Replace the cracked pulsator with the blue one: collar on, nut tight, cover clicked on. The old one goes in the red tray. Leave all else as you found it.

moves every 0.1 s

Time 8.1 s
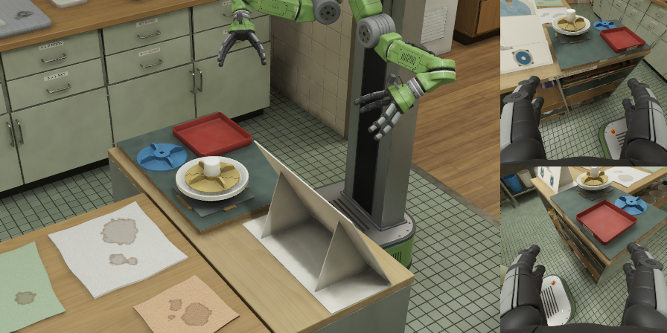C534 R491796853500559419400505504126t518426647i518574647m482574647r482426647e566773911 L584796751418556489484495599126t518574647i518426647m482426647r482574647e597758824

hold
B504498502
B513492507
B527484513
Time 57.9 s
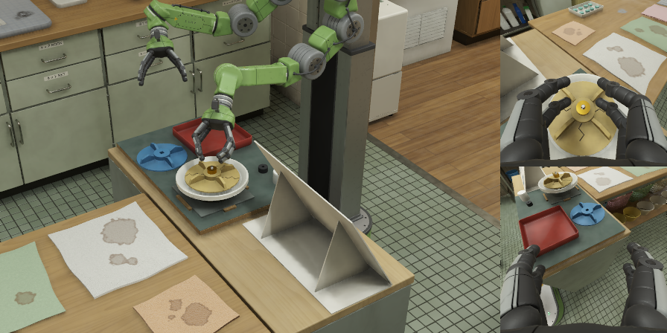C534 R424803835510559420401505491126t518426647i518574647m482574647r482426647e491781902 L469803713481557420403500523039t518528646i518472647m482472646r482528647e542776809

L501518500t500496499i500506498m500505499r500494498e500498500
L501521501t500498500i500502500m500501500r500498500
L501518501i500502500m500502500r500498500
L501509501t500496499i500507499m500507499r500493499
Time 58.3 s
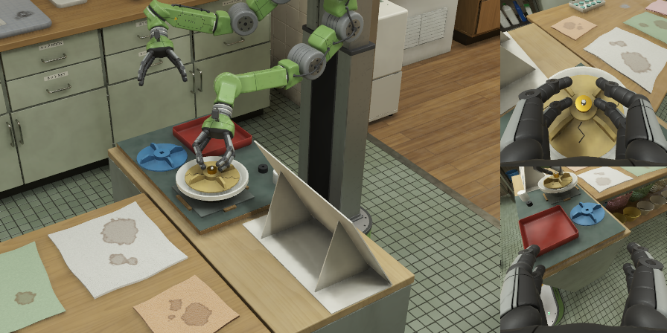C534 R424803835510559420401505491126t518426647i518574647m482574647r482426647e492780902 L469811713482557420403500522034t518525646i518475646m482475646r482525646e542777809

L501504501t500496501i500504501m500503501r500496501
Lt500492501i500503501m500507501r500496501
Lt500497501i500503501m500503501r500502501
Lt500495500i500505500m500501500
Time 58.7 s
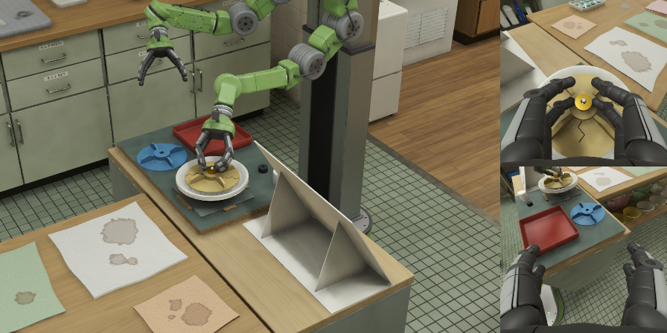C534 R424803835510559420401505491126t518426647i518574647m482574647r482426647e492779902 L469811713482557420403500522022t518519647i518481647m482479647r482522647e542777809

Lt500497498i500505498m500505498r500494498
L501499500t500494497i500509496m500511496r500487496
L501490500t500492497i500512495m500515495r500483495
L502480501t500494498m500514495
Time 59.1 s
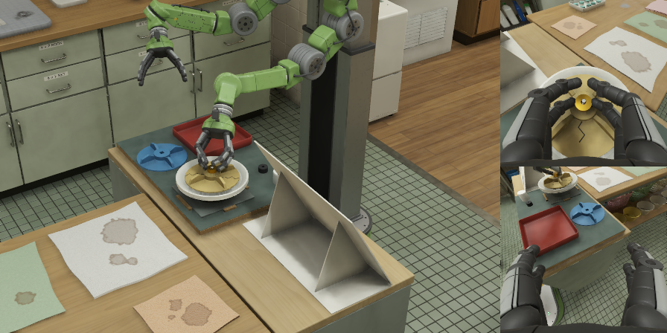C534 R424803835510559420401505491126t518426647i518574647m482574647r482426647e492780902 L469809713482557420403500522003t518511644i518491643m482480646r482520646e543777809

L505473505t500497499i500505498r500485495
L510475511
L522481523500501500500
L533491535
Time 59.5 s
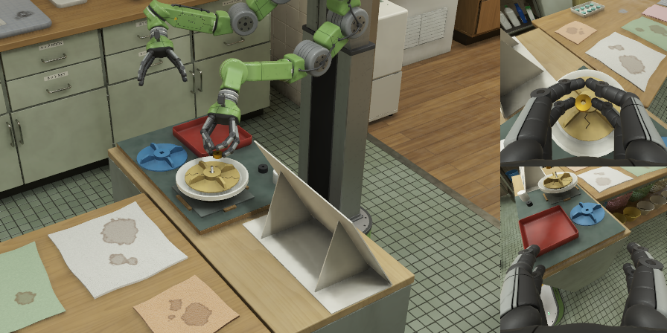C534 R424803835510559420401505491126t518426647i518574647m482574647r482426647e492779902 L475801719481557420403500523000t518509643i518494641m482481646r482519646e547775812

L542502544500502500500
L544509547
L545517547500502500500
L543523545
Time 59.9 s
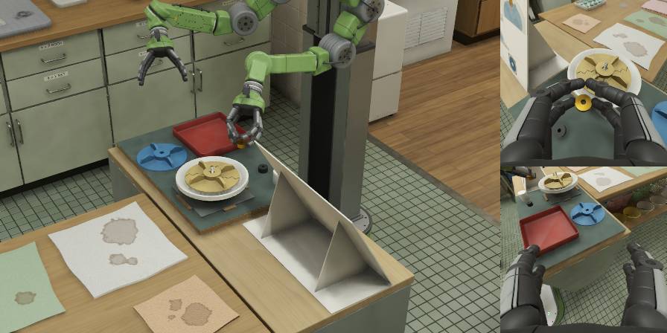C534 R424803835510559420401505491126t518426647i518574647m482574647r482426647e492779902 L490804736478557421403500526000t518509643i518494641m482481646r482519646e568776827

L542531543500501500500
L538537540499501500500
L531543532500502500500
L522545522
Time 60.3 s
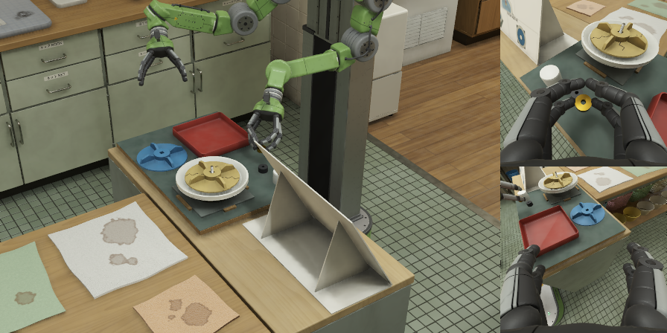C534 R424803835510559420401505491126t518426647i518574647m482574647r482426647e491779902 L506820753476557421404500528000t518509643i518494641m482481646r482519646e587775837

L512537512
L505527505
L501514501t500505501i500495502m500508497r500491497
L501506500t500512502i500485504m500499499r500501499
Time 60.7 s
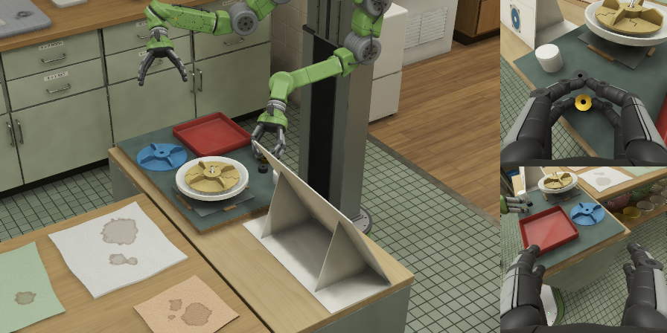C534 R424803835510559420401505491126t518426647i518574647m482574647r482426647e492780902 L508830755476557421404500528004t518512644i518492642m482480646r482520646e590778837

Lt500517503i500479505m500492501r500508500
Li500483503m500492500r500509500
Lt500507501m500492501r500508501
Lm500493500r500503500
